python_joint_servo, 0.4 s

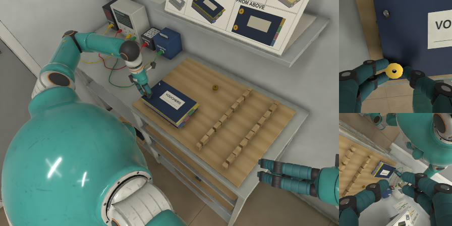R joints 2 88 58 100 -27 110 85, 287 -368 364, -14 79 -60, -65 38 66, 19, tips 0 -19 145, 12 18 146, -12 18 147. L joints 70 75 -44 136 -97 95 -22, 361 220 74, 0 0 -100, -13 -99 0, 20, tips 0 19 146, 12 -18 147, -12 -17 147. Torso joints 400. Base. Camera 94 -389 786, 30 51 -81, 72 -67 -16
right.servo_j([0.036, 1.529, 1.010, 1.742, -0.479, 1.923, 1.477])
right.gripper.move(0.019)
right.move_thumb(0.000, -0.019, 0.145)
right.move_index(0.012, 0.018, 0.146)
right.move_middle(-0.012, 0.018, 0.147)
left.servo_j([1.218, 1.300, -0.765, 2.381, -1.687, 1.662, -0.381])
left.gripper.move(0.020)
left.move_thumb(0.000, 0.019, 0.146)
left.move_index(0.012, -0.018, 0.147)
left.move_middle(-0.012, -0.017, 0.147)
torso.move(0.400)
base.move(0.000, 0.000, 0.000)

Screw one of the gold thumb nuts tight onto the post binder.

right.servo_j([0.037, 1.530, 1.007, 1.740, -0.479, 1.923, 1.475])
right.gripper.move(0.020)
right.move_thumb(0.000, -0.020, 0.146)
right.move_index(0.012, 0.017, 0.146)
left.servo_j([1.288, 1.256, -0.738, 2.329, -1.627, 1.723, -0.028])
left.gripper.move(0.049)
left.move_thumb(0.000, 0.034, 0.146)
left.move_index(0.012, -0.034, 0.147)
left.move_middle(-0.012, -0.034, 0.147)
